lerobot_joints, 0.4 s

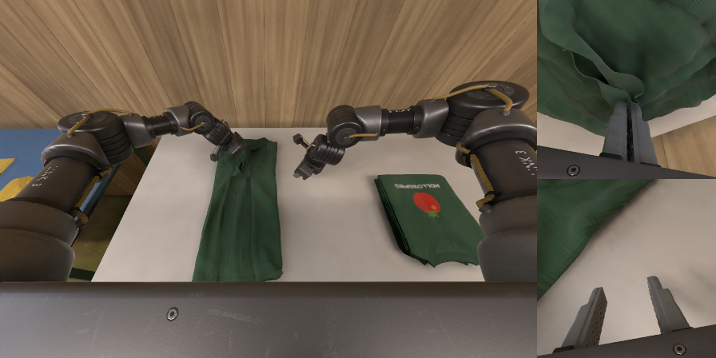R joints 89 26 -107 109 -58 -27 113, 548 -122 112, 37 18 -91, 78 -59 20, 45. L joints 79 22 -98 74 -46 -15 81, 686 119 76, 41 -29 -86, 78 60 17, 3. Torso joints 775. Base. Head 0 55. Camera 122 0 660, 57 0 -82, 0 -100 0
{"right_j1.pos": 89.1, "right_j2.pos": 26.0, "right_j3.pos": -107.4, "right_j4.pos": 109.2, "right_j5.pos": -58.3, "right_j6.pos": -26.6, "right_j7.pos": 112.7, "right_grip.pos": 41, "left_j1.pos": 78.6, "left_j2.pos": 22.2, "left_j3.pos": -97.7, "left_j4.pos": 74.2, "left_j5.pos": -45.7, "left_j6.pos": -14.5, "left_j7.pos": 81.4, "left_grip.pos": 2, "t1.pos": 774.7, "forward.pos": 0.0, "left.pos": 0.0, "turn_left.pos": 0.0, "pan.pos": 0.0, "tilt.pos": 55.1}

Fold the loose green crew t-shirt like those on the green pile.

{"right_j1.pos": 89.1, "right_j2.pos": 26.0, "right_j3.pos": -107.4, "right_j4.pos": 109.2, "right_j5.pos": -58.4, "right_j6.pos": -26.6, "right_j7.pos": 112.8, "right_grip.pos": 41, "left_j1.pos": 75.9, "left_j2.pos": 16.8, "left_j3.pos": -97.8, "left_j4.pos": 66.1, "left_j5.pos": -43.9, "left_j6.pos": -15.5, "left_j7.pos": 81.9, "left_grip.pos": 0, "t1.pos": 774.6, "forward.pos": -0.1, "left.pos": 0.0, "turn_left.pos": 0.0, "pan.pos": 0.0, "tilt.pos": 55.1}
